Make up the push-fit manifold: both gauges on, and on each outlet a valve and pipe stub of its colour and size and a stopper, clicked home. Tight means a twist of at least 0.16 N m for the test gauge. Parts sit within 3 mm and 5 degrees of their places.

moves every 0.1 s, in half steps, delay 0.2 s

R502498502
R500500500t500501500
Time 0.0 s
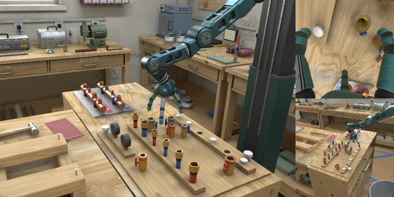C522 R524635542501600500406501465148t500414652i573542653m427542653e561553565

hold
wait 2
R501494490498494502500t500506501i496498500m504498500
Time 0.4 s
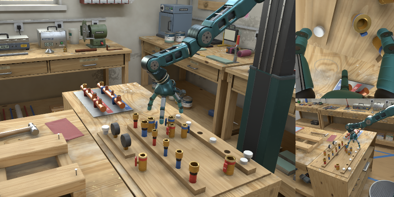C522 R524635542501600500406501465148t500415652i573542653m427542653e561552564

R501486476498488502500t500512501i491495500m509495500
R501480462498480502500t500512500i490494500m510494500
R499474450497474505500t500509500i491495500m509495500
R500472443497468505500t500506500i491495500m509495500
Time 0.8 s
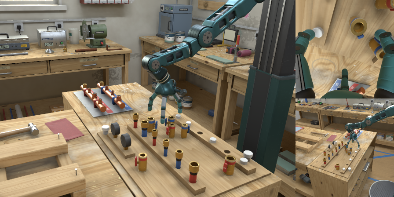C522 R524634539500600499408499460137t500424653i567538653m433538653e562552563

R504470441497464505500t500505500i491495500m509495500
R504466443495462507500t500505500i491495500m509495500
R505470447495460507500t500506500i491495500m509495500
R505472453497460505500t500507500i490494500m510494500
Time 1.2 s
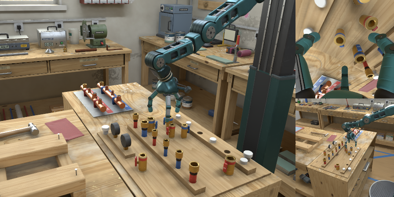C522 R525628527497600497420496440114t500433653i556532653m444532653e562546555

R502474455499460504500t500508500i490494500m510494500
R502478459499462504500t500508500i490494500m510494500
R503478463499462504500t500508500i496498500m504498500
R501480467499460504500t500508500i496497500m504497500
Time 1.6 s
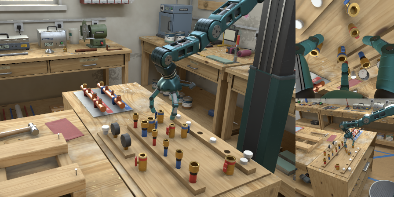C522 R525622517495600493440491420091t500441653i545526653m455526653e565544549

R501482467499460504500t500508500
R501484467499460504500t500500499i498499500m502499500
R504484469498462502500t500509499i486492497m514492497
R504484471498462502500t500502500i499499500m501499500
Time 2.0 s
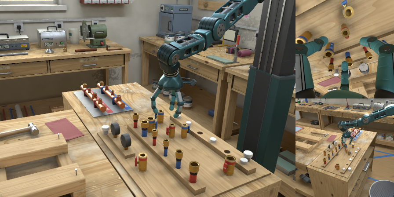C522 R526618510495599490465489407078t500451653i540523653m460523653e568541544

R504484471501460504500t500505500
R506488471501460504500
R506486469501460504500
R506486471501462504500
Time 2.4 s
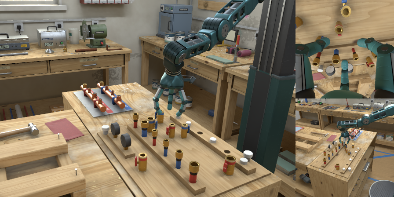C522 R527615504496599489493488401070t500454652i537521653m463521653e571541541

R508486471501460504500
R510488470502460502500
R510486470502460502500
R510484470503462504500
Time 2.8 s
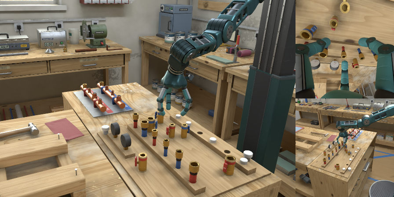C522 R528612498497599488521489403072t500455652i538522653m462522653e575542539

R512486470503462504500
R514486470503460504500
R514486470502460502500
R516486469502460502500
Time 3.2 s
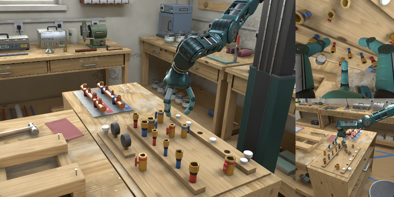C522 R531609492498599489547491412072t500455652i538522653m462522653e578542536

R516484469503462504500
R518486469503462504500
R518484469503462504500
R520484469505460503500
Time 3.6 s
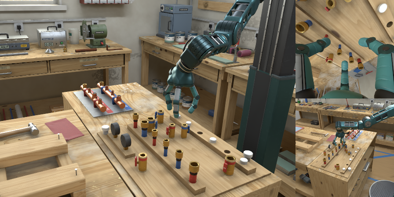C522 R534606486499600491570494429072t500455652i538522653m462522653e582543534

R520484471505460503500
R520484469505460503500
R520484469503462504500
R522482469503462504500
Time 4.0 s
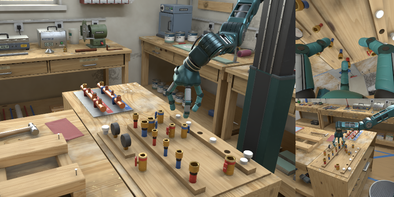C522 R538603479499600494588498452072t500455652i538522653m462522653e586544532

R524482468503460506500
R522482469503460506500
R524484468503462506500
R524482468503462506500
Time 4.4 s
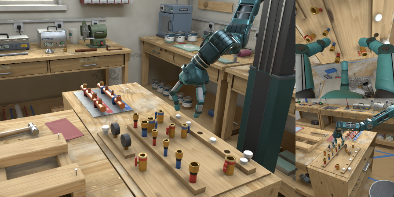C522 R543599473497600496598502478072t500455652i538522653m462522653e590546531

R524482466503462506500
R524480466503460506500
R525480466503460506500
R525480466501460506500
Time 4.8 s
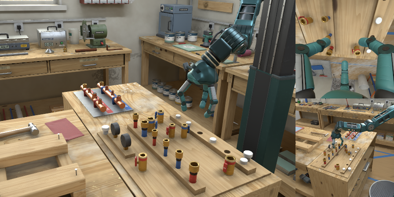C522 R548596466494600497600506505072t500455652i538522653m462522653e594546530

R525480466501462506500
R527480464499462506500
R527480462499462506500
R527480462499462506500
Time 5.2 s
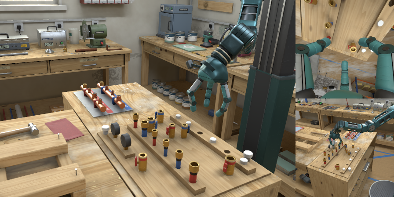C522 R553592459491599497594510533072t500455652i538522653m462522653e597547528

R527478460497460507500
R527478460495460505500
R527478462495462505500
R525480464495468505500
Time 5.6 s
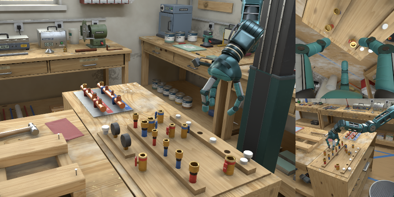C522 R559587451487599492580515558072t500455652i538522653m462522653e600546527

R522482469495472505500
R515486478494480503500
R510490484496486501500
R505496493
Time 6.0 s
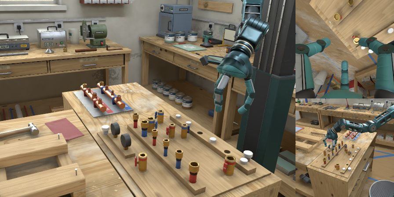C522 R564583444486598486565519574072t500455652i538522653m462522653e602546526

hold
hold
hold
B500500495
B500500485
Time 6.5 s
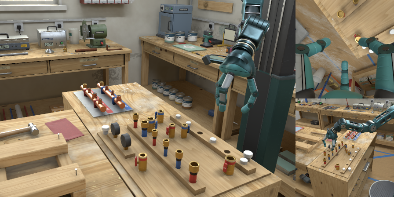C522 R565583442487598484562520576072t500455652i538522653m462522653e602546526

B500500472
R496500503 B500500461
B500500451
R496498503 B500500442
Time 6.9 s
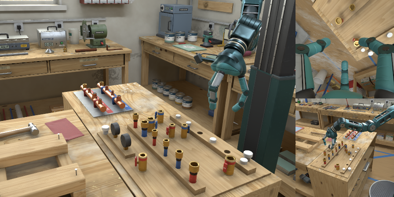C522 R557583446486598485566520573072t500455652i538522653m462522653e599546528

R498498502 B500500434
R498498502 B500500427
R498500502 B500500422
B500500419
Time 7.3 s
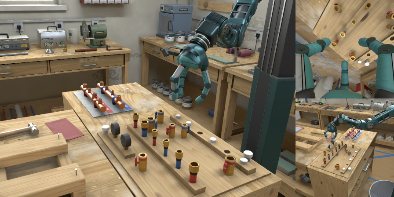C522 R530582464484598487577520561072t500455652i538522653m462522653e587546536

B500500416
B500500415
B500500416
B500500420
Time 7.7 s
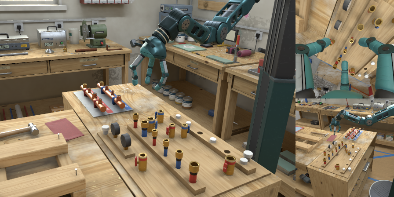C522 R500583494482598491589520541072t500455652i538522653m462522653e573546550

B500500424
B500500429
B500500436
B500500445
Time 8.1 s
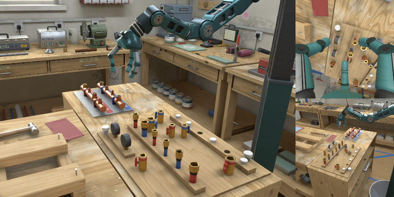C522 R479582529480598496596520520072t500455652i538522653m462522653e562546568

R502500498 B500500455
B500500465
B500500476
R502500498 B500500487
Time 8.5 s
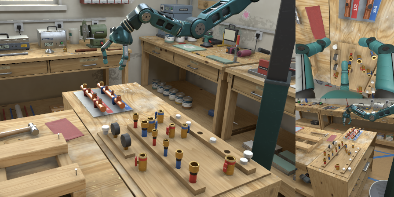C522 R470582554480598499598520505072t500455652i538522653m462522653e557546582

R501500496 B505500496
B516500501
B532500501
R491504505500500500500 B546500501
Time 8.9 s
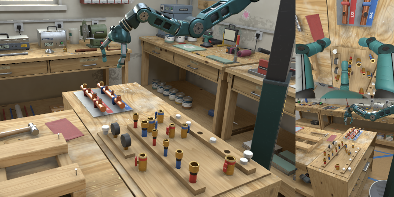C522 R468582560480598500598520502072t500455652i538522653m462522653e556546586

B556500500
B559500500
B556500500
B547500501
